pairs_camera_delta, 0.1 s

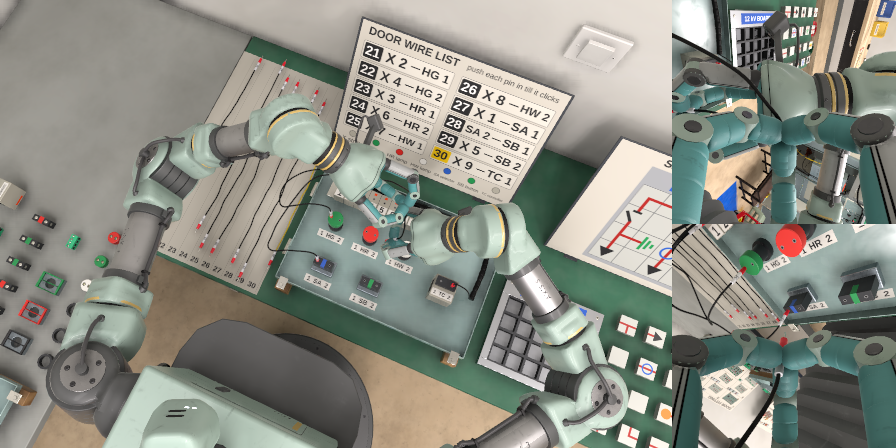R 101 31 1020, -59 9 80, 1 99 -11, 0, tips 0 -9 132, 6 3 132, -7 5 132. L 120 -30 903, 78 47 42, 63 -52 -57, 0, tips 0 5 133, 6 -5 134, -9 -5 130. Base. Camera 1196, 0 -27 -96

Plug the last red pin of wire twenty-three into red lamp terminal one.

R: position x=-8 y=-8 z=+9 rotation rx=-0.5 ry=+5.1 rz=-1.9 grip=+1 thumb thumb_x=+0 thumb_y=+12 thumb_z=-9 index index_x=-15 index_y=-8 index_z=-15 middle middle_x=+16 middle_y=-11 middle_z=-16 | L: position x=-19 y=-9 z=+18 rotation rx=+0.0 ry=+0.1 rz=+0.0 grip=+1 thumb thumb_x=+0 thumb_y=-5 thumb_z=-3 index index_x=-6 index_y=+5 index_z=-5 middle middle_x=+1 middle_y=+1 middle_z=-1 | base forward=+0 left=+0 turn_left=+0.0
